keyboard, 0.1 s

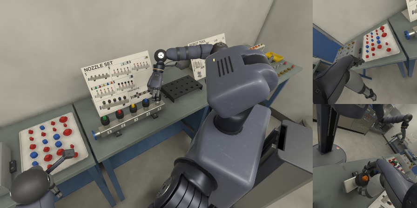R 13 633 715, 0 100 0, -28 0 -96, 48, tips 15 15 124, 24 78 125, 6 78 126, -10 40 66, -22 39 60. L -360 593 208, 0 100 0, 83 0 -56, 96, tips 15 12 123, 21 -106 124, 4 -106 125, -13 -107 122, -28 -104 102. Base. Camera 761, 1 70 71, 100 -1 0

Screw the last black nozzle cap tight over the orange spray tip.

R> q11
